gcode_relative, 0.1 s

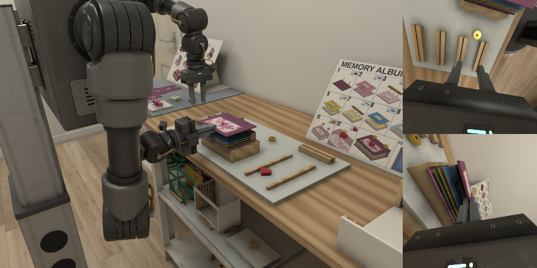R 401 -33 107, 100 -1 1, -1 0 100, 3. L 480 172 133, 0 0 -100, -100 1 0, 36. Base. Camera -115 -812 512, 47 78 -41, 84 -54 -5

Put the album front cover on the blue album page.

T1 G91 G1 X-0.1 Y0.0 Z-2.0 A0.0 B0.0 C0.0 S0.0
